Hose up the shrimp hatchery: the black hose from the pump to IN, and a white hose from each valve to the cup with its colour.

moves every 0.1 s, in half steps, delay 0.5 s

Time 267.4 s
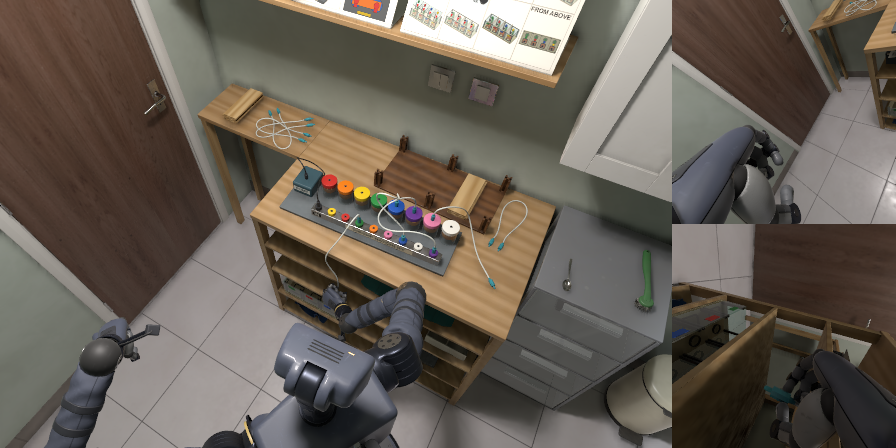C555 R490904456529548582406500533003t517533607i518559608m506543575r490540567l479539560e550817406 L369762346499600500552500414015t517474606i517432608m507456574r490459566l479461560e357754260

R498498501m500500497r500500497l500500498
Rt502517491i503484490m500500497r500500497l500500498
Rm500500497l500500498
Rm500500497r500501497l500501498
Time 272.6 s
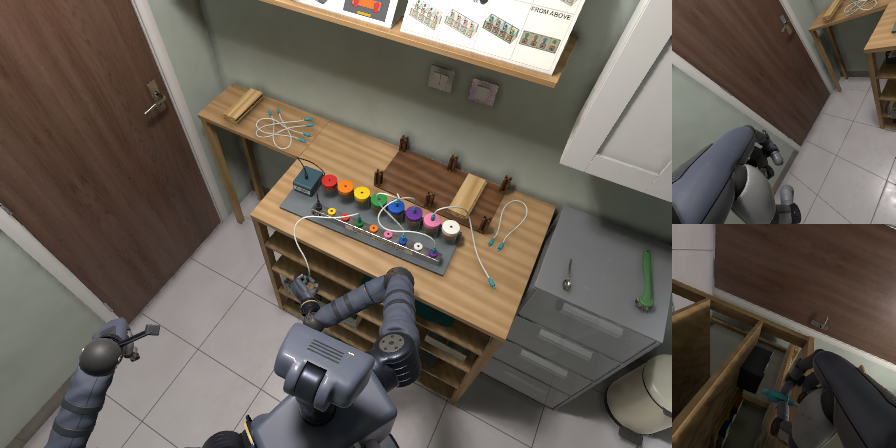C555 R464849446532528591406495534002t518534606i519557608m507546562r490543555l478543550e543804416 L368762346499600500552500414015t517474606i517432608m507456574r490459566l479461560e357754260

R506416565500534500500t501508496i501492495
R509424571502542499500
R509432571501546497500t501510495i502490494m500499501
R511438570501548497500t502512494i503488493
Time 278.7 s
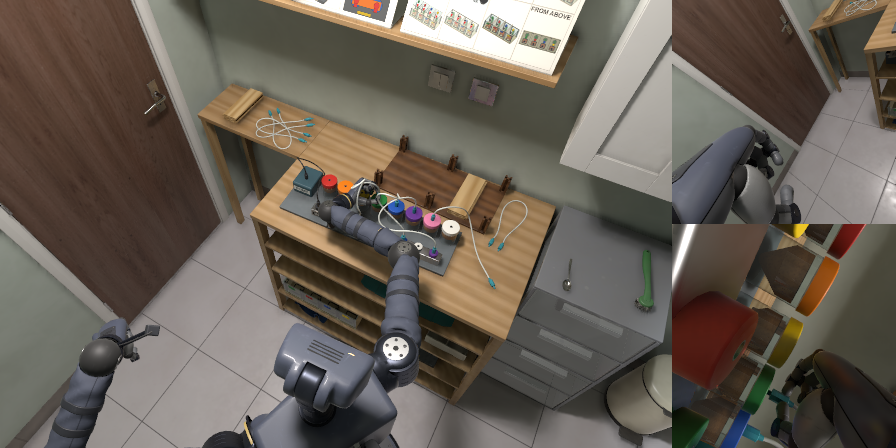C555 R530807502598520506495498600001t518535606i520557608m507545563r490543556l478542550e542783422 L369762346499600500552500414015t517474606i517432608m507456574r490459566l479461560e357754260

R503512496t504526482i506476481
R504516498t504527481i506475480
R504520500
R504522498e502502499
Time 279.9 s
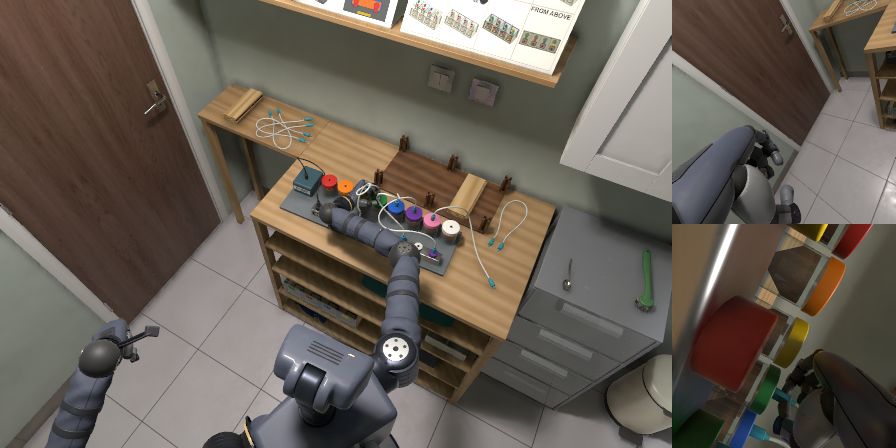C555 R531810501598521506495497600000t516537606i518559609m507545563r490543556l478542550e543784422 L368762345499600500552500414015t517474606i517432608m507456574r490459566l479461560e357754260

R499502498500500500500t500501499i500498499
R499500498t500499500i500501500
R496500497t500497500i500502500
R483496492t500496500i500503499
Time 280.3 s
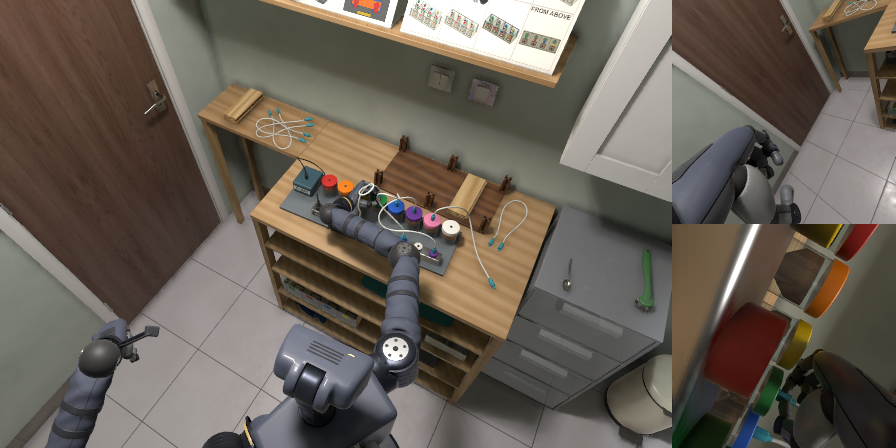C555 R531810501598521506495497600000t516537606i518559609m507545563r490543556l478542550e543784422 L368762345499600500552500414015t517474606i517432608m507456574r490459566l479461560e357754260

R464490488500500500500t500493502i499506499m500499502r500499502l500499501
R439482482499498503500t501491501i499508498m500499506r500498503l500499503
R422478475500496504500t501493501i499505499m500498507r500497504l501498506
R409472465501490511500t501497499m500500506r500499506
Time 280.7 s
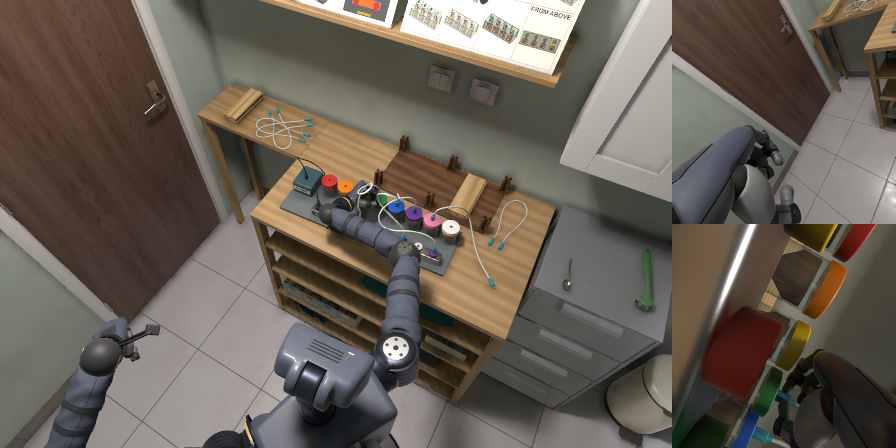C555 R530810501598521506495497600002t516536606i518561609m507545563r490543556l478542550e543783422 L369762346499600500552500414015t517474606i517432608m507456574r490459566l479461560e357755260

R402468455500484518500i500499500m500500505l500500502e474480506
R403466444497478526500r500500504l500500502
R408464435496470533500m500500502l501499502
R428466434493464541500r500500502l501499503
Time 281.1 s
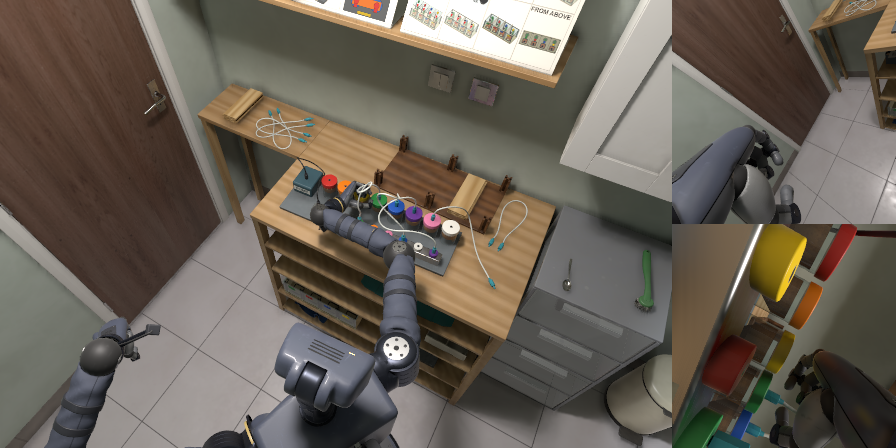C555 R516806496597524508492497600015t517526607i517569608m507543569r490540560l478540555e536783422 L368762346499600500552500414015t517474606i517432608m507456574r490459566l479461560e357754260

R452468434488460545500r500500501
R474474435484460545500m500500501
R490478436479460545500
R514480430470464545500e599492476
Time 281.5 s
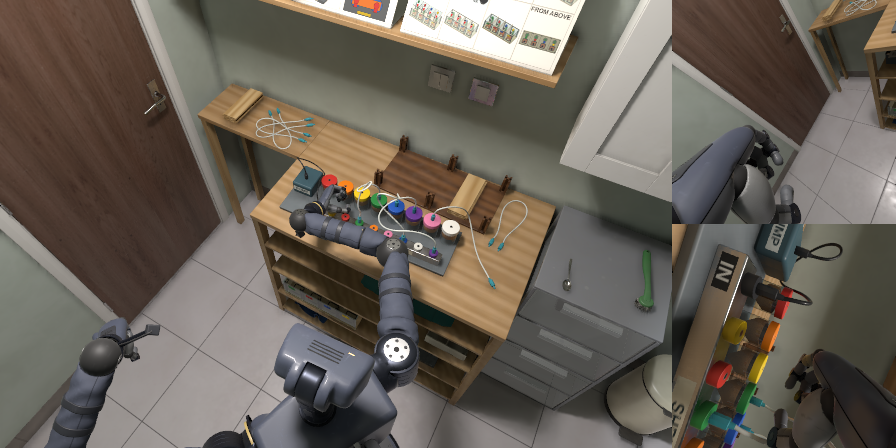C555 R498800486589540523477496597015t517526606i517568608m507543573r490540565l479539558e535780423 L368762346499600500552500414015t517474606i517432608m507456574r490459566l479461560e357755260

R539478422465472543500
R567480420462484537500
R588486424462494531500
R600492431464504523500
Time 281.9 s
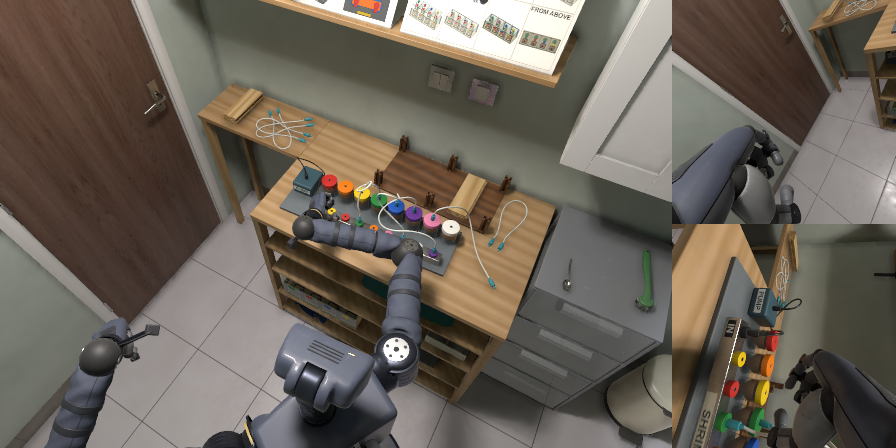C555 R489795471557571540448494585014t517526606i517568608m507543574r490540566l479539559e549780421 L369762346499600500552500414015t517474606i517432608m507456574r490459566l479461560e357755260

R606494438466512518500
R609496445468518513500
R612496448472522511500
R614498451474524510500
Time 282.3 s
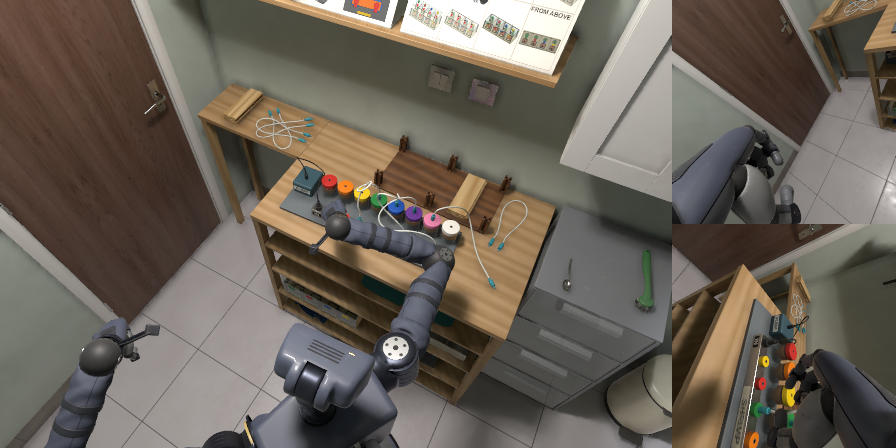C555 R503792454533591523440501580014t517526606i517568608m507543574r490540566l479539559e572777412 L369762346500600500552500414015t517474606i517432608m507456574r490459566l479461560e357754260

R615500453475524507500
R615500453477522508500e568460385
R616502455478520510500
R617504457478518510500
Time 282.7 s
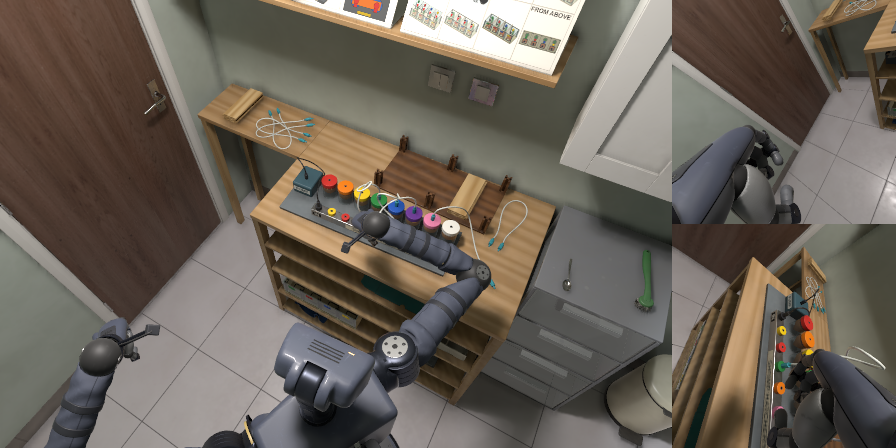C555 R525792441526597500450513586014t517526606i517568608m507543574r490540566l479539559e593772396 L368762346500600500552500414015t517474606i517432608m507456574r490459566l479461560e357754260

R616506459482514508500
R616512464486506509500
R617520472493498508500e513496406
R617530485500488509500e508512423
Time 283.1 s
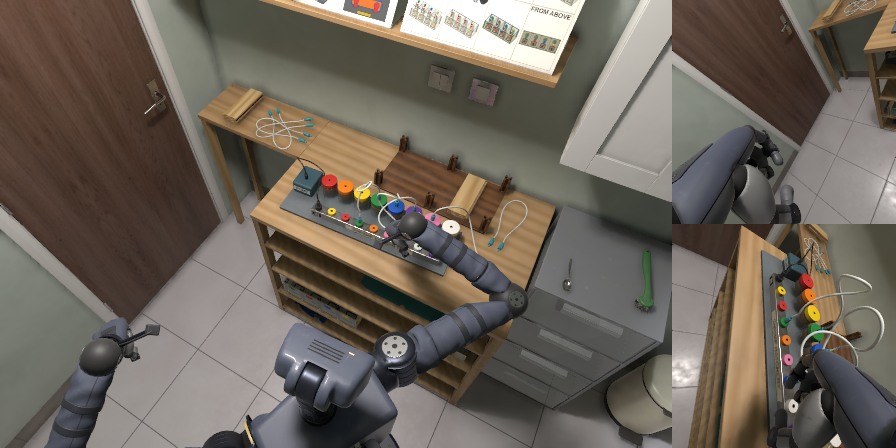C555 R546792432519597483461523589014t517526606i517568608m507543574r490540566l479539559e607763371 L369762346500600500552500414015t517474606i517432608m507456574r490459566l479461560e357755260

R615540500505480511500e506526442
R615546510509478514500
R613548516510478517500
R612550518509480520500
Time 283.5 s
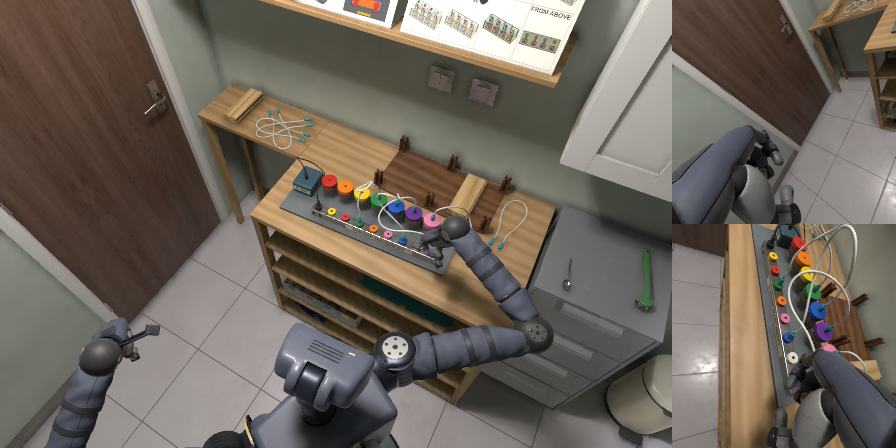C555 R571795424511595472464530588014t517526606i517568608m507543574r490540566l479539559e612759348 L369762346499600500552500414015t517474606i517432608m507456574r490459566l479461560e357754260

R610550519507482521500
R609554520507482521500
R602556521507482521500
R585556518504486518500
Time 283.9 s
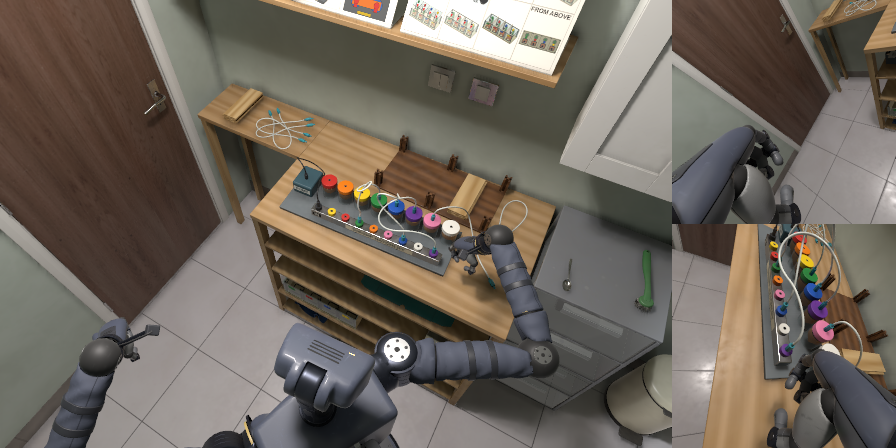C555 R595804425504598478448520583014t517526606i517568608m507543574r490540566l479539559e613765340 L369762346499600500552500414015t517474606i517432608m507456574r490459566l479461560e357754260

R568554513504488514500
R544548508503492507500
R524538504501496502500
R509520500
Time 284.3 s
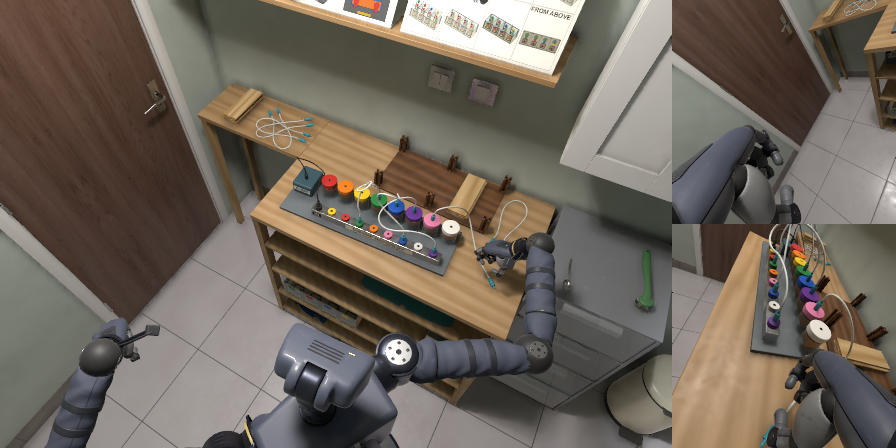C555 R617816430490598483435506576014t517526606i517568608m507543574r490540566l479539559e613772348 L369762346499600500552500414015t517474606i517432608m507456574r490459566l479461560e357754260

R502506499
hold
R502500499500500500500
hold
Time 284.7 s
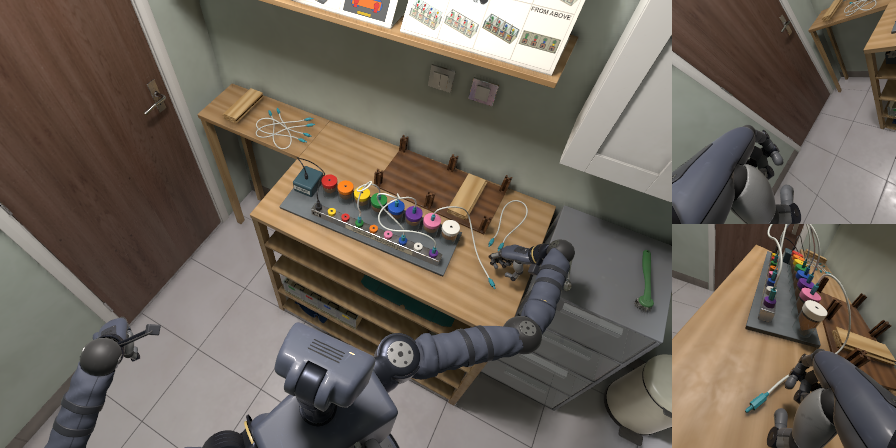C555 R627827432483597484430500572014t517526606i517568608m507543574r490540566l479539559e611775360 L369762346499600500552500414015t517474606i517432608m507456574r490459566l479461560e357754260

hold
R484490499500502500500t500503500i500497500
R464478499502506499500t501504499i501496499m500500499r500500499l500501500
R448464498503508496500t500502500i500498500m500501500r500500501
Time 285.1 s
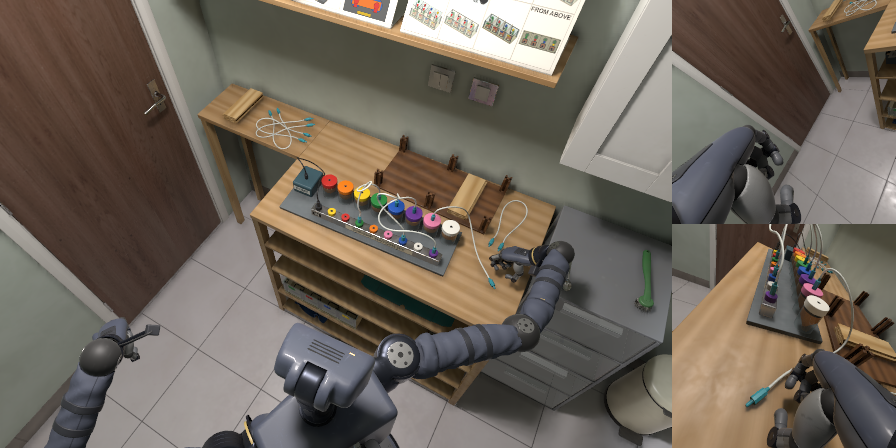C555 R628827432484597484430500572014t517526606i517568608m507543574r490540566l479539559e611775360 L369762346499600500552500414015t517474606i517432608m507456574r490459566l479461560e357754260

R435454497503510496500t501504498i501495498m500500499r500500499l500500499
R417446497504512498500t500500501i500500501m500500501r500500501l500500501
R403444496504512498500t500502499i500496499m500500499r500500499l500500499
R393446497503510496500t500498501i500502501m500500501r500500501l500500501
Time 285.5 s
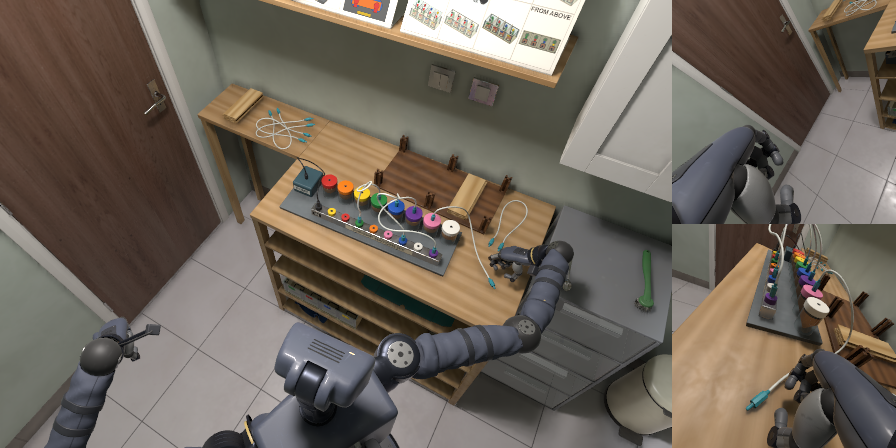C555 R623824432484598485432500574010t517529606i518565607m507543574r490540566l479539559e612775356 L369762346499600500552500414015t517474606i517432608m507456574r490459566l479461560e357754260

R388450497505508496500e501490469
R386456496505508496500e501492478
R386458496503508496500
R384462497503506496500
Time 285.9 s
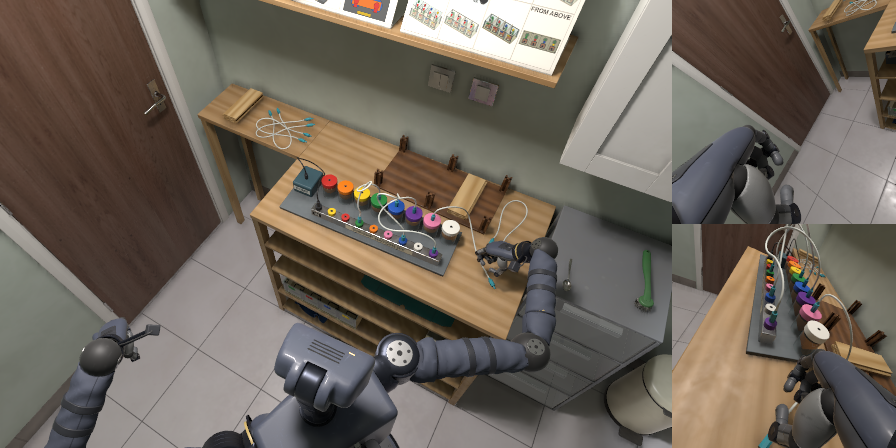C555 R605813431486598489439500579007t517531606i518563607m507543574r490540566l478539559e613772344 L369762346499600500552500414015t517474606i517432608m507456574r490459566l479461560e357754260

R384464497503504496500
R384466497504504498500
R382466498505504497500
R382466498505504496500e496490557
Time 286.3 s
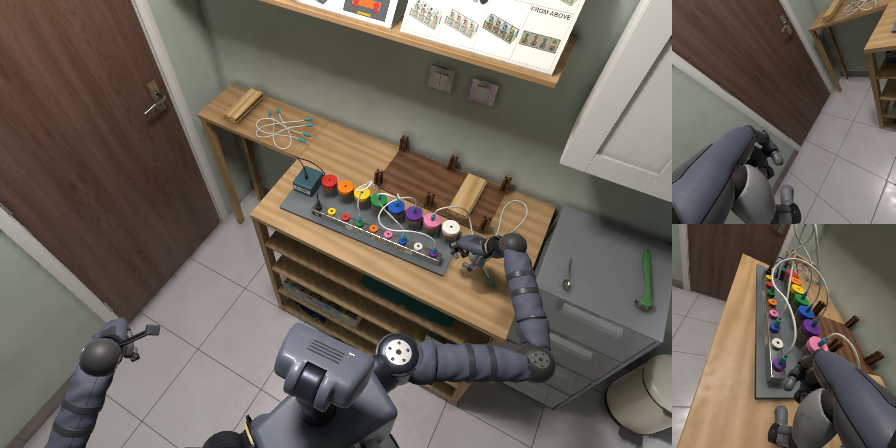C555 R580803431489599492443501582010t518529606i518565608m507543575r490540567l478539560e613769339 L369762346499600500552500414015t517474606i517432608m507456574r490459566l479461560e357754260

R383466495503504496500e491494575
R384468497503504496500e486496588
R384468497503504496500e476502606
R384468497503504496500
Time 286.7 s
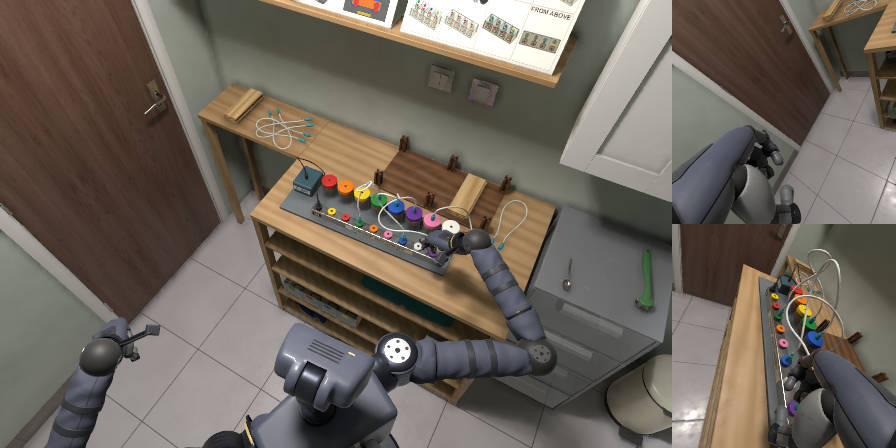C555 R556796430493600496446500584010t518529606i518565608m507543575r490540567l478539560e613765344 L369762346499600500552500414015t517474606i517432608m507456574r490459566l479461560e357754260

R388468497503502496500
R402472497503500496500
R417478497503500496500
R437482498501500497500
